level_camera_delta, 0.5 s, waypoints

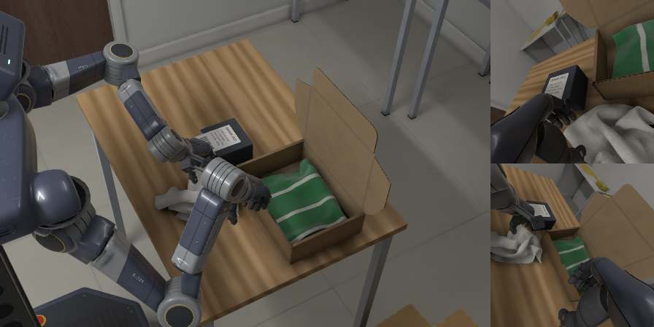R -6 1164 891, -5 100 -8, 49 10 87, 43, tips 15 18 124, 21 76 125, 4 76 125, -12 76 122, -28 79 109. L -115 1316 1139, 0 100 0, -48 1 -88, 43, tips 15 -18 124, 21 -76 126, 4 -75 125, -13 -77 122, -28 -78 109. Base. Camera 1380, 0 75 66, 100 0 0

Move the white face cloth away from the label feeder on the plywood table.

R500500501500500500501t500500500i500500500m500500500r500499500l500500500 L491501494499476500503t500500500i500501500m498496501r500501500l500501500 B500500500
